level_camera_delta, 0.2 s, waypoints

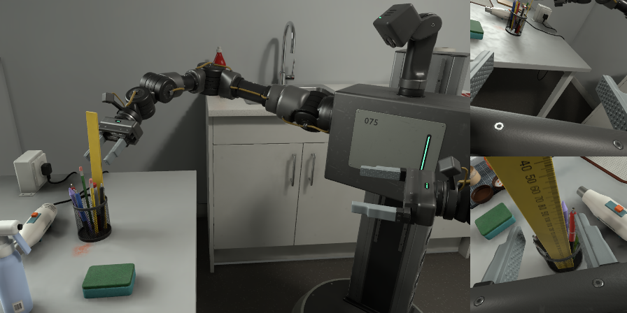R -338 330 811, -34 48 -81, -92 1 39, 54. L 252 302 601, -90 7 43, 41 -21 89, 110. Camera 528, 1 37 93, 100 -2 0

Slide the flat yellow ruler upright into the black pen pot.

R500500500 L500500500
